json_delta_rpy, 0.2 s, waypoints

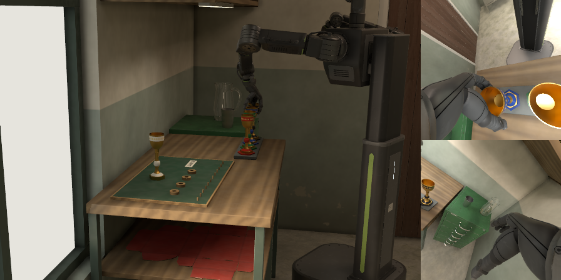R 441 -340 1184, 0 0 -100, 97 26 0, 81, tips 13 -10 103, 18 89 104, 3 90 105, -11 90 102, -24 88 86. L 488 139 942, 14 33 -93, 37 86 36, 64, tips 13 -1 105, 20 -78 105, 5 -78 105, -8 -34 51, -18 -33 47. Base. Camera -1011 2184 1394, 63 -74 -23, -76 -65 1

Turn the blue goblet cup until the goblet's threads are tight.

{"right": {"position": {"x": -0.1, "y": 0.5, "z": 0.1}, "rotation": {"roll": -0.1, "pitch": 0.2, "yaw": -0.4}, "thumb": {"thumb_x": -0.1, "thumb_y": 0.1, "thumb_z": 0.0}}, "left": {"position": {"x": -0.9, "y": -0.4, "z": -0.3}, "rotation": {"roll": -0.6, "pitch": 0.3, "yaw": 40.5}, "grip": 0.81, "thumb": {"thumb_x": 0.0, "thumb_y": 0.3, "thumb_z": 0.0}, "index": {"index_x": 0.2, "index_y": -0.4, "index_z": 0.0}, "middle": {"middle_x": 0.0, "middle_y": 0.4, "middle_z": 0.0}, "ring": {"ring_x": 0.0, "ring_y": 1.0, "ring_z": 3.0}, "little": {"little_x": 0.8, "little_y": 0.2, "little_z": 2.2}}, "base": {"forward": -0.1, "left": 0.1, "turn_left": 0.0}}
